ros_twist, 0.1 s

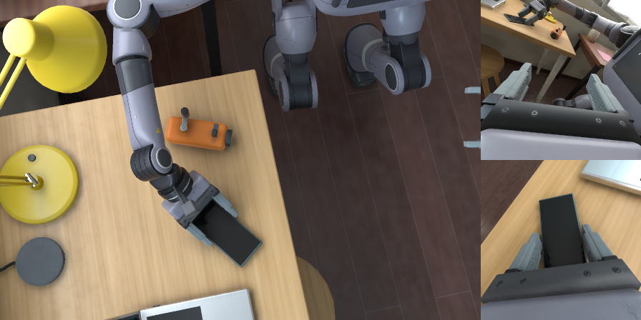R 529 -460 19, 60 46 -65, 60 -80 -1, 69. L 429 69 119, -23 -96 -17, -94 18 28, 94. Camera 628 -432 1105, -20 4 -98, 19 98 0

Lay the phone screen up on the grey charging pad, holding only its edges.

right_twist: {linear: {x: 0.001, y: -0.004, z: 0.105}, angular: {x: 0.00, y: 0.00, z: 0.00}}
right_gripper: {position: 0.059}
left_twist: {linear: {x: 0.000, y: 0.000, z: 0.000}, angular: {x: 0.00, y: 0.00, z: 0.00}}
left_gripper: {position: 0.094}
